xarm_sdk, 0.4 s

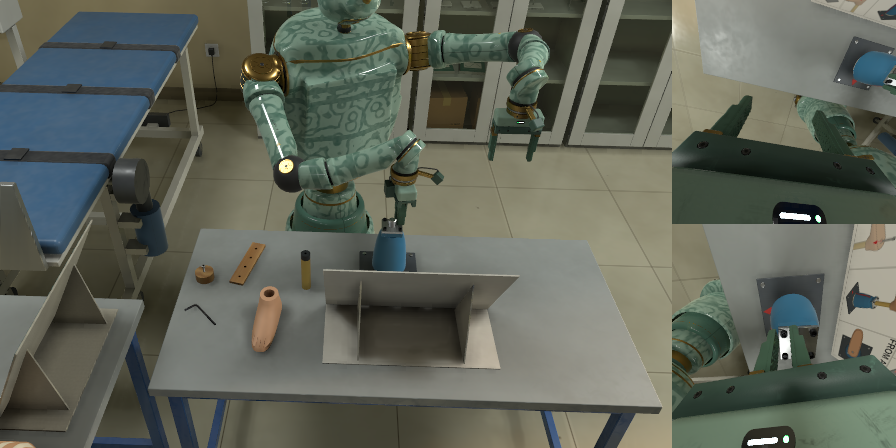R 479 -8 901, 0 0 -100, 96 -28 0, 17. L 540 261 1063, 1 0 -100, -43 -90 0, 85. Base. Camera 1544 -666 1868, -71 32 -62, 40 92 1
right.set_servo_cartesian([479.4, -7.6, 900.9, 179.9, 0.1, 73.7])
right.set_gripper_position(128)
left.set_servo_cartesian([540.4, 260.7, 1063.2, -179.7, -0.4, -25.3])
left.set_gripper_position(656)
base.move(0.0, 0.0, 0.0)

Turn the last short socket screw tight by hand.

right.set_servo_cartesian([479.4, -7.8, 899.4, 180.0, 0.1, 72.5])
right.set_gripper_position(4)
left.set_servo_cartesian([540.9, 260.9, 1062.7, -179.7, -0.4, -25.3])
base.move(0.1, 0.1, 0.0)
